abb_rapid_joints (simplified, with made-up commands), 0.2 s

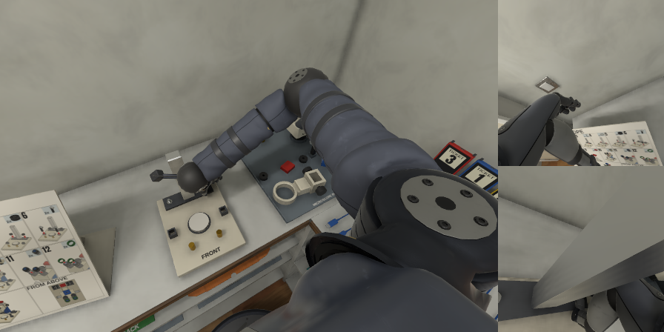R joints 81 36 -119 104 41 -81 130, 517 -213 27, -1 0 -100, 72 -69 -1, 3, tips 17 33 107, 19 57 108, 6 44 64, -10 42 57, -22 42 52. L joints 103 47 -70 104 75 -96 54, 550 200 443, 0 0 -100, -100 0 0, 96, tips 15 12 123, 21 -106 124, 4 -106 125, -13 -107 122, -28 -104 102. Torso joints 737. Base. Head -40 50. Camera 109 -49 644, 49 -41 -77, -64 -76 0
T_ROB_R: MoveAbsJ [81.1,35.5,-118.6,103.6,40.9,-80.8,129.6], v10, fine, tool0;
T_ROB_R: g_MoveTo 3.0;
T_ROB_R: Set_thumb [17.0,32.8,107.2];
T_ROB_R: Set_index [18.6,57.2,108.2];
T_ROB_R: Set_middle [6.3,44.4,64.3];
T_ROB_R: Set_ring [-10.2,42.0,57.4];
T_ROB_R: Set_little [-21.8,41.6,52.4];
T_ROB_L: MoveAbsJ [103.1,46.7,-70.1,103.9,74.8,-95.7,53.6], v10, fine, tool0;
T_ROB_L: g_MoveTo 96.0;
T_ROB_L: Set_thumb [15.1,12.0,123.1];
T_ROB_L: Set_index [21.1,-105.7,124.2];
T_ROB_L: Set_middle [4.0,-106.2,125.3];
T_ROB_L: Set_ring [-12.5,-106.9,121.6];
T_ROB_L: Set_little [-28.1,-104.4,102.2];
Set_torso [737.1];
Set_base [0.0,0.0,0.0];
Set_head [-40.1,50.4];

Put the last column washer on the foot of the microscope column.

T_ROB_R: g_MoveTo 1.6;
T_ROB_R: Set_thumb [18.0,32.8,107.2];
T_ROB_R: Set_index [18.6,56.2,108.2];
T_ROB_R: Set_middle [6.3,44.5,64.3];
T_ROB_R: Set_ring [-10.6,41.4,58.0];
T_ROB_R: Set_little [-21.2,40.7,53.1];
Set_head [-40.1,50.2];
